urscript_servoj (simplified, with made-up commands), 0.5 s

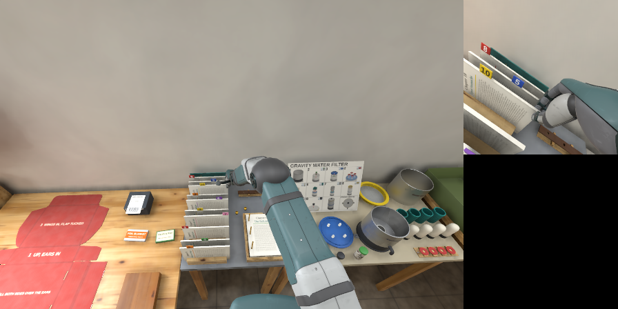R joints -24 72 74 -4 17, 676 306 153, -3 18 -98, 98 19 0, 0, tips 15 41 124, 21 57 125, 4 51 124. Torso joints 873. Base. Camera 21 186 1028, 71 11 -70, 15 -99 0
servoj([-0.4255, 1.2505, 1.2935, -0.0694, 0.2978])
rq_move(255)
set_thumb([0.015, 0.041, 0.124])
set_index([0.021, 0.057, 0.125])
set_middle([0.004, 0.051, 0.124])
set_torso([0.873])
set_base([0.000, 0.000, 0.0000])

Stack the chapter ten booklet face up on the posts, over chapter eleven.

servoj([-0.3730, 1.2315, 1.3274, -0.0746, 0.2339])
set_thumb([0.015, 0.042, 0.124])
set_index([0.021, 0.056, 0.125])
set_base([0.000, 0.000, 0.0004])
